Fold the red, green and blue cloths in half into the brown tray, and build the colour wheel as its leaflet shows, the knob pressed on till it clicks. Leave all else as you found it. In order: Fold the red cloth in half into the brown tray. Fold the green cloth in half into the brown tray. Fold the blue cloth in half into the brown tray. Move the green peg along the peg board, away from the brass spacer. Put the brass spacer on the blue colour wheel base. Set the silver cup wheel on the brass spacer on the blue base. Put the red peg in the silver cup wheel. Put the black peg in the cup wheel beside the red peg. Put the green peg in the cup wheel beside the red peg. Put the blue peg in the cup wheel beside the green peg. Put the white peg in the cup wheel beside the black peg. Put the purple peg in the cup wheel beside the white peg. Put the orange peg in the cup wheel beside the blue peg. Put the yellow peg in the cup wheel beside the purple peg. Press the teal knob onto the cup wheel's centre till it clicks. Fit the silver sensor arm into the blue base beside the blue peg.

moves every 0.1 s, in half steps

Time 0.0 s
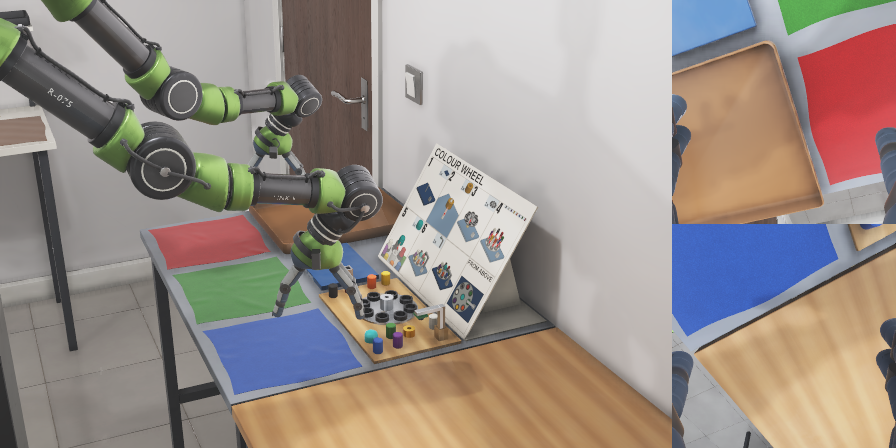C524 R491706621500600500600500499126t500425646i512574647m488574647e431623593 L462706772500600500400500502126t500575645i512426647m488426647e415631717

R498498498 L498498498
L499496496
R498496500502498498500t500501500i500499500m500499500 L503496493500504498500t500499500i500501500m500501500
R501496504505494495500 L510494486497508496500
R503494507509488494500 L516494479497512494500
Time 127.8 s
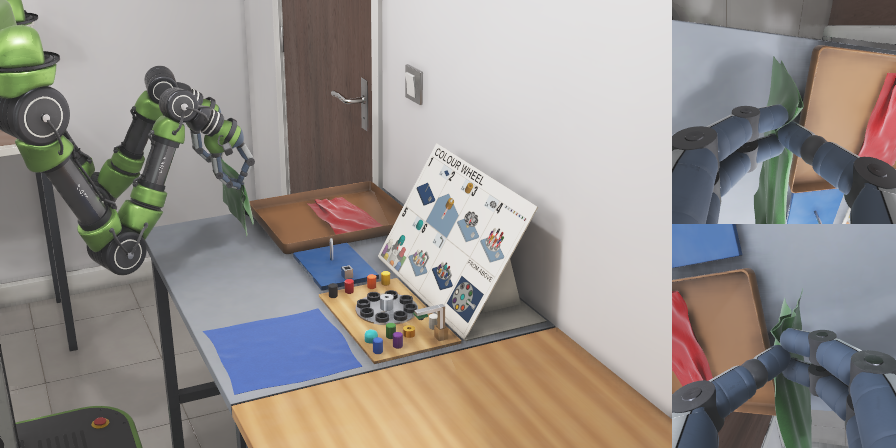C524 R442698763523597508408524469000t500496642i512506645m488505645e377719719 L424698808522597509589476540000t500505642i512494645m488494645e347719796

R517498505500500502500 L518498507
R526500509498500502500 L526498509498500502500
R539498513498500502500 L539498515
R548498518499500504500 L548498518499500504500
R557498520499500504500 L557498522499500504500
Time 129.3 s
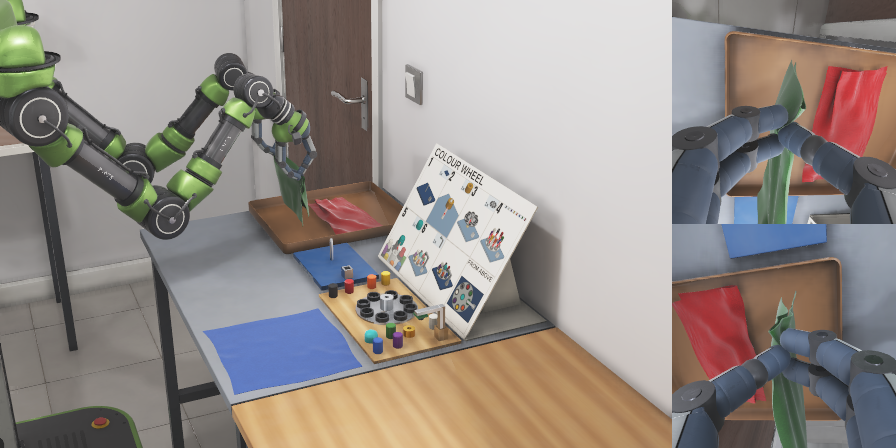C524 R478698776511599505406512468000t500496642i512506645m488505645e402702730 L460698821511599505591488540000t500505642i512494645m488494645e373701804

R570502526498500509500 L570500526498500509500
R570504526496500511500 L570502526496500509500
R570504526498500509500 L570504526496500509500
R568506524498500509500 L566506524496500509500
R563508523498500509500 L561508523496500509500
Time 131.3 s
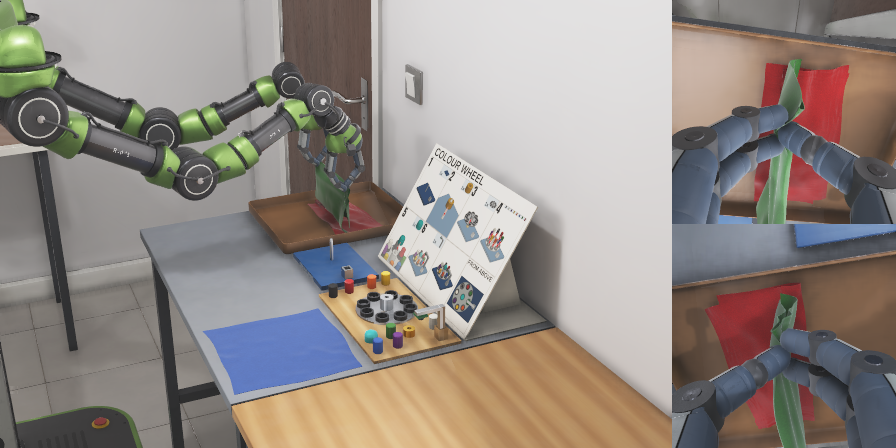C524 R504711786500600500405500468000t500496642i512506645m488505645e417683736 L486711831500600500591500541000t500505642i512494645m488494645e388682810

R485510495 L485510495
R485508495 L483510495
R485506495 L485506495
R487504494 L487504494
R489502496 L489502496500500502500
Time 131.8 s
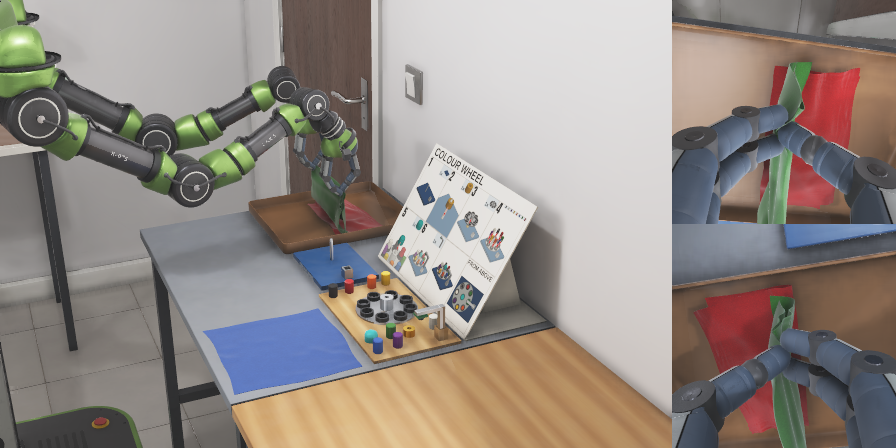C524 R501713785500600500405500468000t500496642i512506645m488505645e415686735 L483713830501600500591499541000t500505642i512494645m488494645e386686809

hold
hold
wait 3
R497498496 L498498498
hold
hold
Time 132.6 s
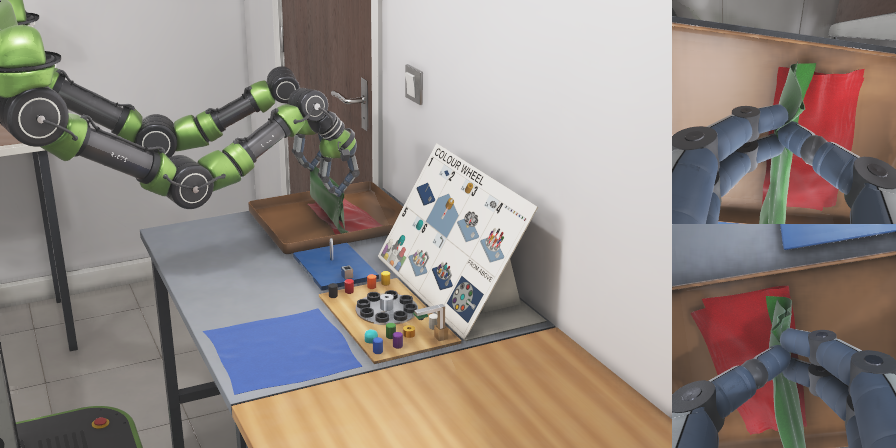C524 R500713785500600500405500468000t500496642i512506645m488505645e414687735 L483713830500600500591500541000t500505642i512494645m488494645e386686809

L498496498
hold
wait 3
R500498500 L500498500
R502496502 L504498501
R507496503 L511498504
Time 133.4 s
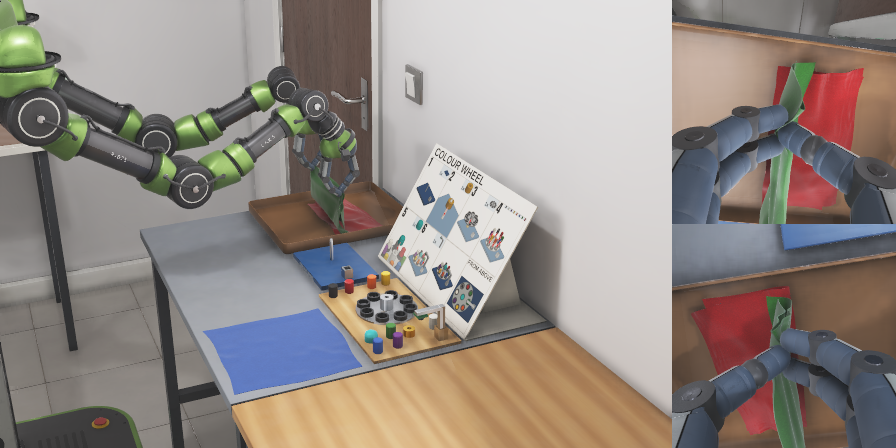C524 R501713785500600500405500468000t500496642i512506645m488505645e415687735 L483713830500600500591500541000t500505642i512494645m488494645e386685809

R511496504 L513498506
R513498504 L516498507
R513498504 L518496507
R509498502 L515496505
R507496503 L509498504
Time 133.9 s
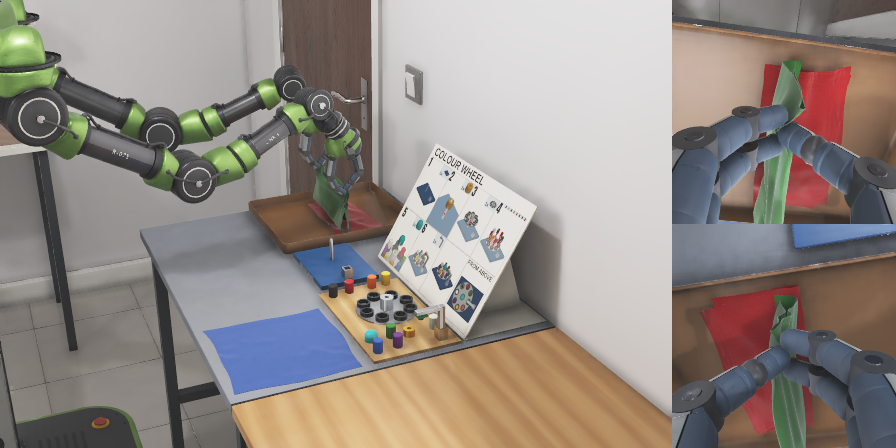C524 R504713786500600500405500468000t500496642i512506645m488505645e417684736 L487713832499600500591500541000t500505642i512494645m488494645e389681810

hold
L500498502500500498500
hold
hold
hold
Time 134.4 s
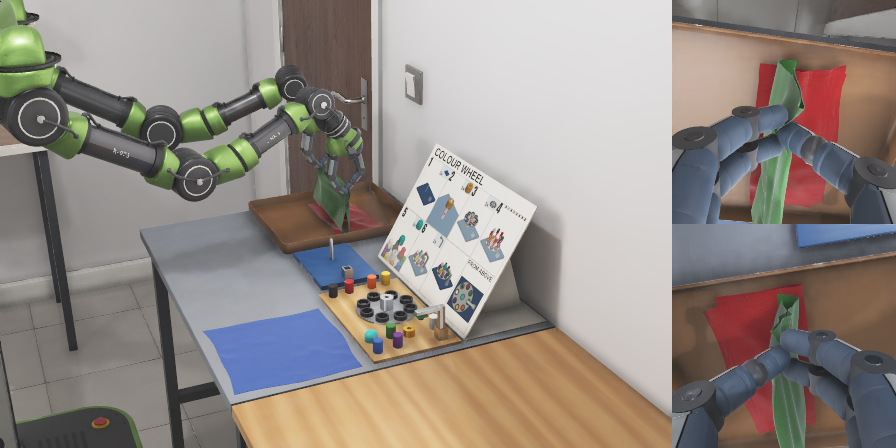C524 R504713786500600500405500468000t500496642i512506645m488505645e417683736 L488713832500600500591500541000t500505642i512494645m488494645e389680810

hold
hold
R498500498 L496500499
R498502498 L496502499
R496506499 L496506499
R493510497 L495510497502500498500
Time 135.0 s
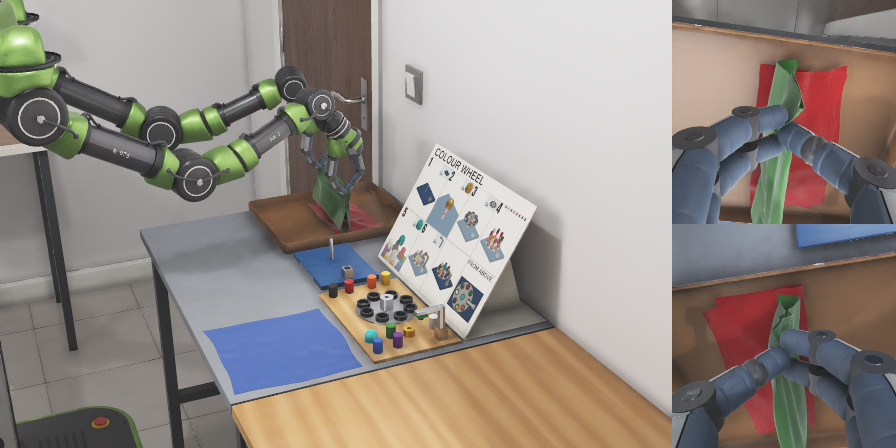C524 R504714786500600500405500468000t500496642i512506645m488505645e417683736 L488713832500600500591500541000t500505642i512494645m488494645e389681810

R491514498502500498500 L493514497501500496500
R491516496503500493500 L491518496503500493500
R487518496502500491500 L487518494502500491500
R482520493504500489500 L482520493504500489500
R478518492504500487500 L478520492506500487500
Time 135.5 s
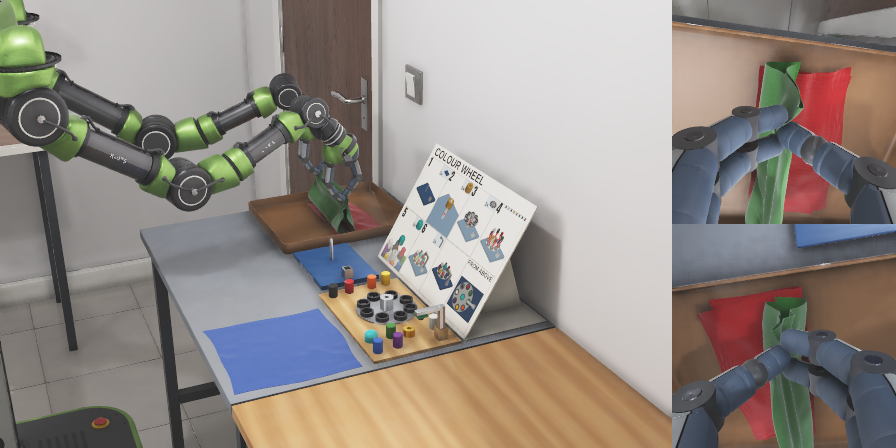C524 R502718785505600502406505468000t500496642i512506645m488505645e413689734 L486717831505600502591494541000t500505642i512494645m488494645e385687809

R476520490506500487500 L476520490506500487500
R474518491506500487500 L474520491506500487500
R474520491506502487500 L474518491504500487500
R476520490504502487500 L474520491504500487500
R476520490504500487500 L476518492506500487500
